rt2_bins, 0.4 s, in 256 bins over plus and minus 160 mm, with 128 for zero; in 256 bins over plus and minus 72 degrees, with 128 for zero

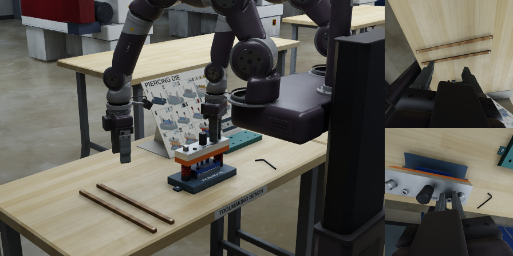R 369 -17 139, 0 0 -100, 37 -93 0, 17. L 389 359 184, 1 0 -100, 93 -37 1, 70. Base. Camera -702 1198 736, 66 -68 -33, -72 -69 0

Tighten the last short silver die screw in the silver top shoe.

0 125 131 128 128 128 210 209 128 128 128 128 128 128 65 128 128 128
